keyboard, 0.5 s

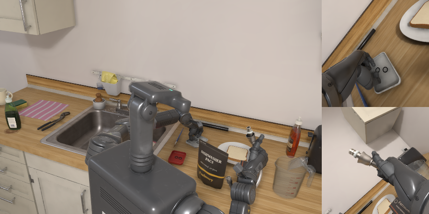R 370 634 961, -12 -11 99, 89 -44 6, 0, tips 64 96 78, 23 43 57, 5 42 52, -12 41 47, -28 39 50. L 212 860 1335, 2 100 2, -71 3 -70, 8, tips 17 -30 106, 18 -63 108, 6 -44 74, -10 -41 66, -21 -39 60. Base. Camera 865, 1 45 90, 100 -2 0

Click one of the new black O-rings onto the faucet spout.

L> a1 f1 s4
